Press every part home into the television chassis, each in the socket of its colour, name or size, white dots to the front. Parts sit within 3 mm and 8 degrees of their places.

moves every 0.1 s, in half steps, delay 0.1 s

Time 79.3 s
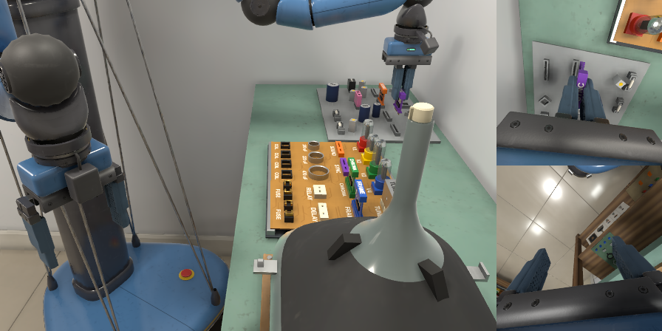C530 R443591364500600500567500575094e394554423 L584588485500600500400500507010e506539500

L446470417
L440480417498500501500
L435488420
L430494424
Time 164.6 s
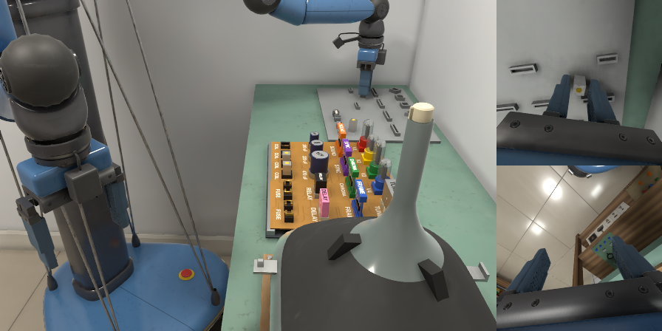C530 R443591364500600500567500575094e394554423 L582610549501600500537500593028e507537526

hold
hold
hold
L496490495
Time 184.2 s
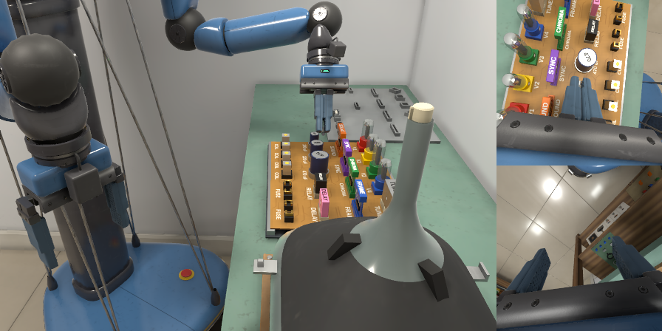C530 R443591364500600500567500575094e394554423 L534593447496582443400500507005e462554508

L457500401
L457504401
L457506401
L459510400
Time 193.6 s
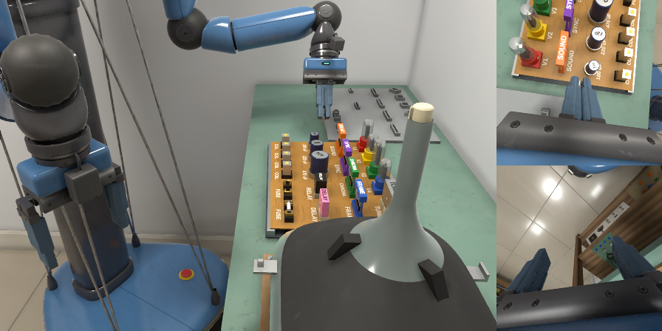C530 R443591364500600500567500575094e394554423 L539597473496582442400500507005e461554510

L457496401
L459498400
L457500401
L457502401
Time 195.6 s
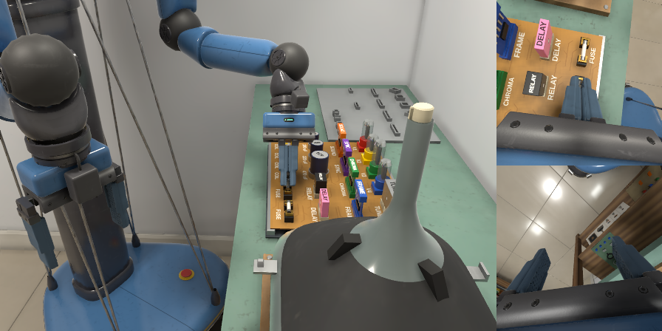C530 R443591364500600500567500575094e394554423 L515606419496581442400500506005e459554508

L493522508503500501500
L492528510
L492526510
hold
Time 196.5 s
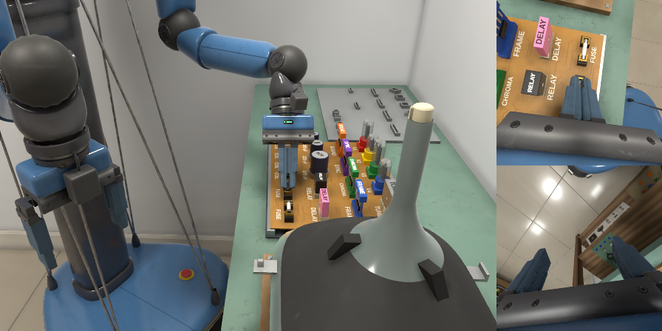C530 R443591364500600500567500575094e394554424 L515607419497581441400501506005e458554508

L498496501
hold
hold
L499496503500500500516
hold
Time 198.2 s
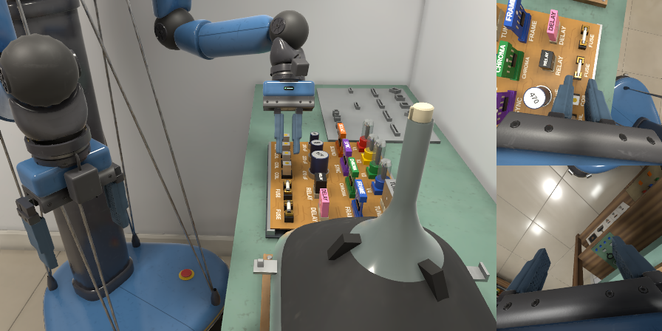C530 R443591364500600500567500575094e394554423 L516594433497585448400500506028e455554511

L507464596517500499540
L507468596517502499540
L507470598518502501533
L506472599518500501500
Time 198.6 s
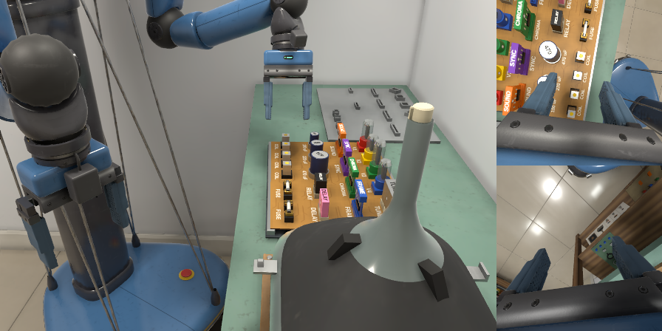C530 R443591364500600500567500575094e394554423 L517586454497591458400500506072e450554513

L506480594517500499500
L505490583514500498500
L505502564511500499500
L501512537
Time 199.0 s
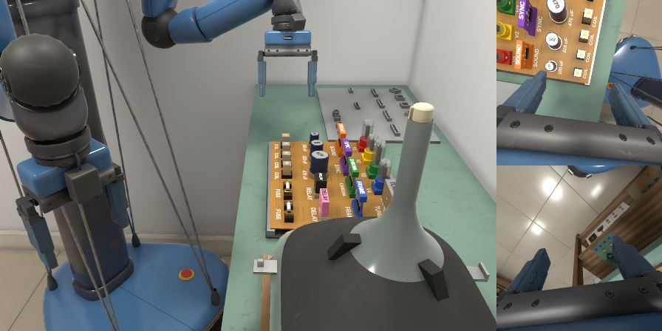C530 R443591364500600500567500575094e394554423 L518582471498594467400500506094e447553513

L501514517
hold
L501502502502500499500
hold
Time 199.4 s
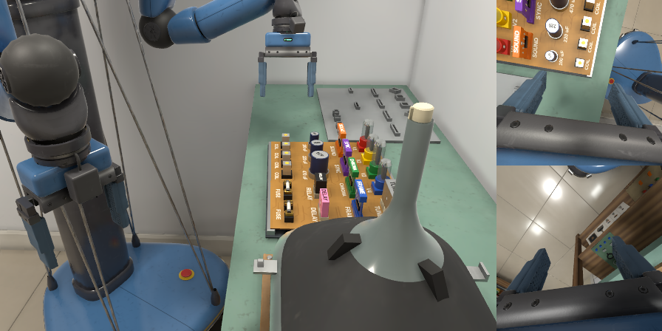C530 R443591364500600500567500575094e394554423 L518584476498595469400500506094e446553513

hold
hold
hold
hold
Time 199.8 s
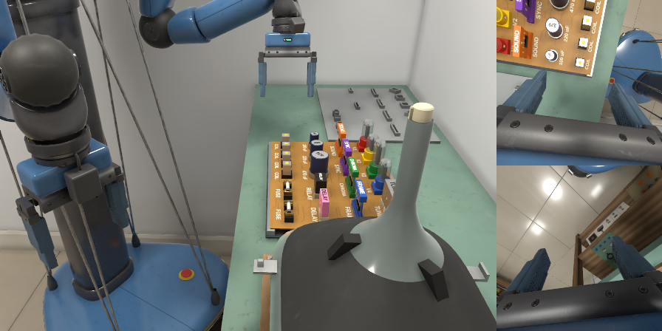C530 R443591364500600500567500575094e394554423 L518584476498595470400500506094e446553513

hold
hold
hold
hold
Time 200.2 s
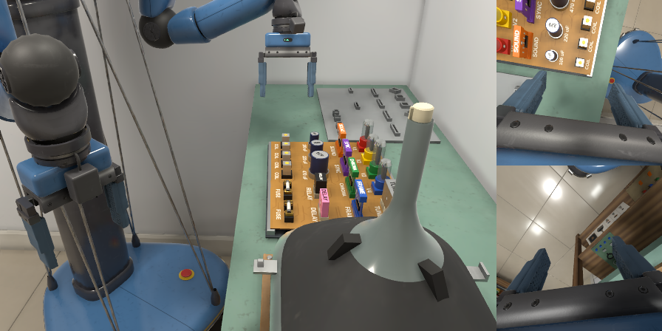C530 R443591364500600500567500575094e394554423 L518584476498595470400500506094e446553513

done
